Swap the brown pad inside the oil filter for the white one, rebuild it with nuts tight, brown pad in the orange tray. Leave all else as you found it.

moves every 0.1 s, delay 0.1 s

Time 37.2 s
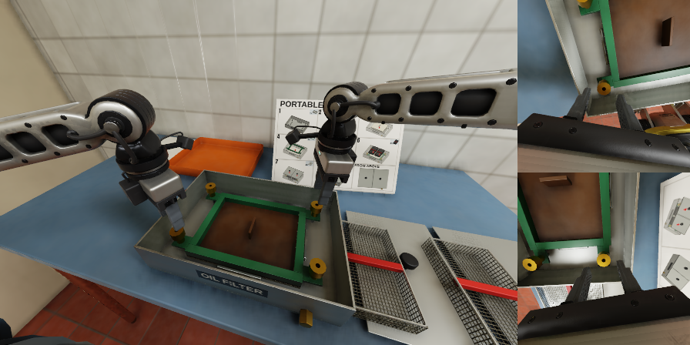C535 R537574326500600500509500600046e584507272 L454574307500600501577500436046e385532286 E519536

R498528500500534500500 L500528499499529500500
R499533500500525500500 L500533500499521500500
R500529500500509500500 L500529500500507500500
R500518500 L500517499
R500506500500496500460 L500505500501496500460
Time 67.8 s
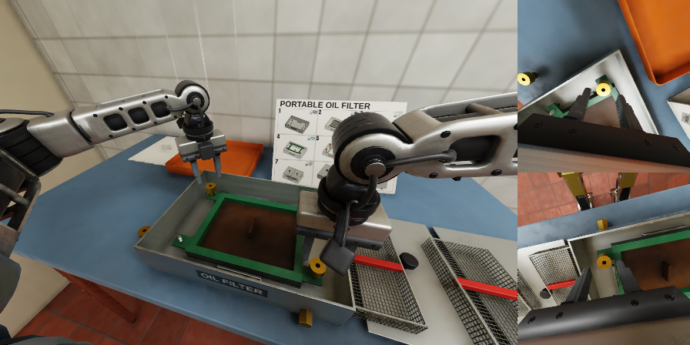C535 R527577287500600499406500533046e593503264 L464577345500600500590500544046e404532306 E519536

R501523500500530500500 L500523499500530500500
R500526500 L500527499500511500500
R500518500500501500500 L500518500
R500506500500496500460 L500505500500496500460
R500500500500477500460 L500499500500477500460
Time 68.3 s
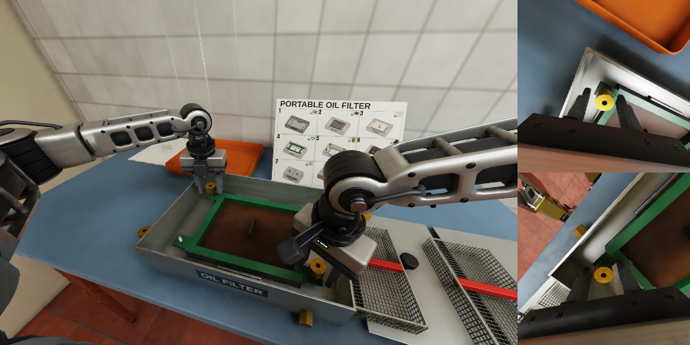C535 R527588287500600499431500572046e590505266 L464588345500600500600500499046e403536305 E519536

R500499500500457500468 L500500500500456500460
R501499500500448500500 L499500501500447500490
R501499500500445500500 L499500501500445500490
R501499500500445500500e503507501 L499500501501445500490
R500499501500445500500 L499500500500445500500
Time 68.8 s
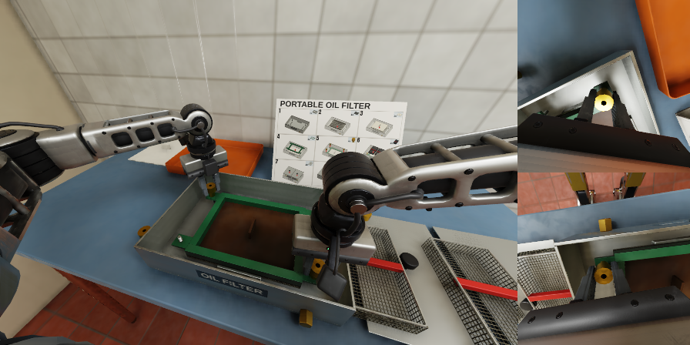C535 R527588287500600499400500505027e592510267 L464588345500600500574500567027e403536305 E519536

R500500501500445500500 L498500500500445500500e500498500
R500500501500446500500 L498500500500445500500
R500500500500446500500 L498500500500446501500
R500500500500446500500 L498500500500446501500
R500500500500446500500 L498500500500445500500
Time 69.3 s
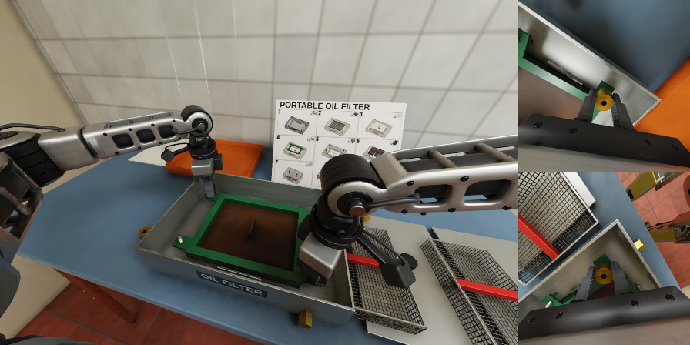C535 R527589287501600500445500417027e593514268 L464589345500600500480500598027e403537305 E519536

R500500500500445500500e503504499 L498500500500445500500e500497500
R500499500500445500500 L498500499500446501500
R500499500500446500500 L498500499500446500500
R500499500500446500500 L499500499500445500500
R500499500500446500500e501504500 L499500499500445500500
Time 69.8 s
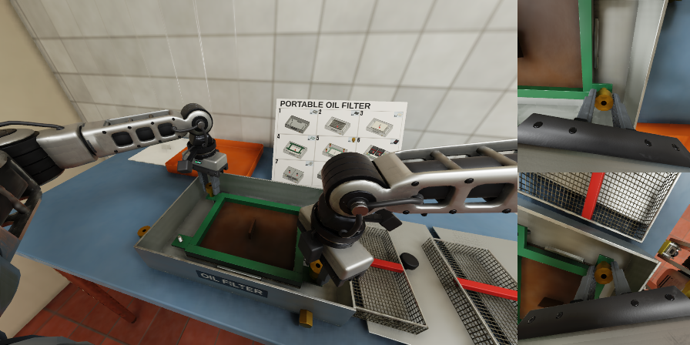C535 R527588287500600500544500410027e595517268 L464588345500600500406500533027e403536305 E519536

R500500500500446500500 L499500499499446500500
R500500500500445500500 L499500499499446500500
R500500500500445500500 L499500499500445500500e500498500
R500500500500446500500 L499500499500445500500
R500500500500446500500 L500500499499446500500
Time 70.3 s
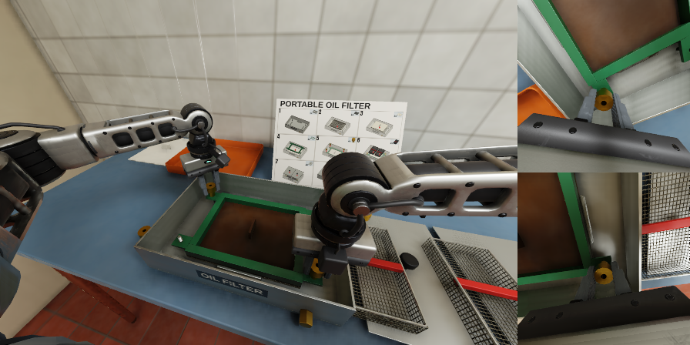C535 R527588287500600501600500492027e596521269 L464588345500600500423500436027e403537305 E519536

R500500500500445500500 L500500499500446500500
R500500500500445500500e499501500 L500500499500446500500
R500500500500450500500 L500500500500450500500e498498499
R501500500500469500500 L500500500500469500500
R501500500500489500500 L500500500500489500500
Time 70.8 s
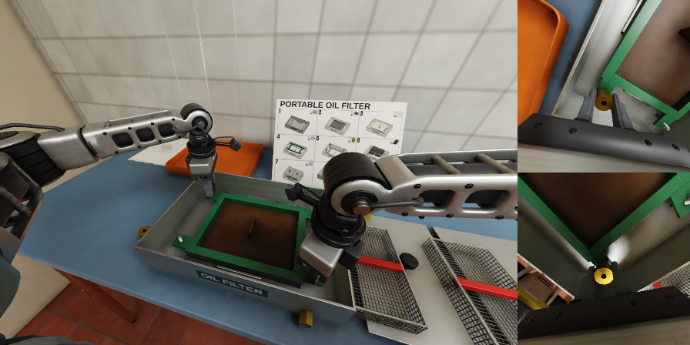C535 R527588287499600500560500580027e596522269 L464588345500600500513500401027e404536305 E519536

hold
hold
R501500500500525500515 L500500500500524500515
R501500500500549500512 L500500500500549500512
R501500500500558500500 L500500500500557500500
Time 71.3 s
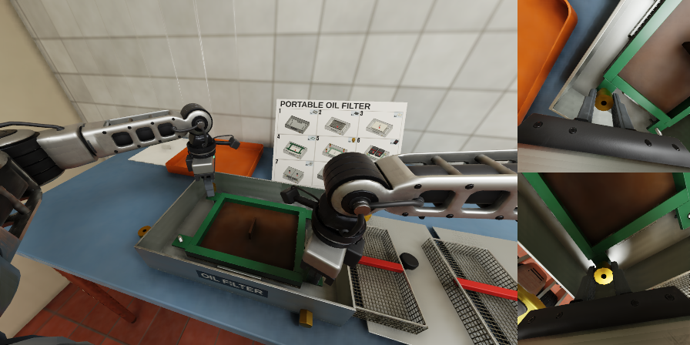C535 R527588287499600500563500577027e596522269 L464588345500600500509500400035e404536305 E519536

R500500500500558500500e498494500 L500500500500558500500
R499500500500558500500 L500500500500558500500
R499500500500558500500 L500500500500558500500
R500499500500558500500e498494500 L500500500500558500500e500497500
R500500500500557500500 L500500500500557500500
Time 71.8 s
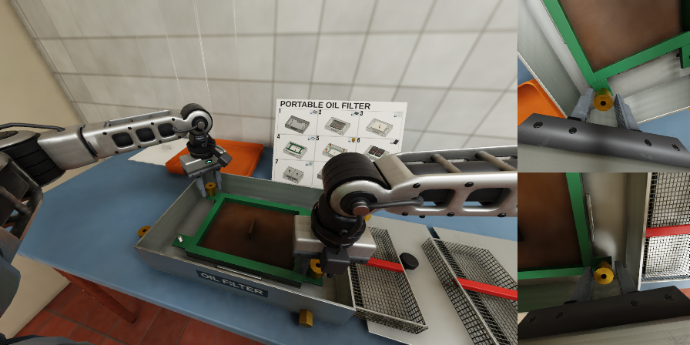C535 R527588287500600501598500478039e595520269 L464588345500600500415500447039e404537305 E519536

R500500500500557500500 L500499500500557500500
R500500500500558500500e499493499 L500500500500558500500
R500500500500558501500 L500500500500558500500
R500500500500558500500 L500500500500558500500
R500500500500558500500e498492499 L500500500500558500500
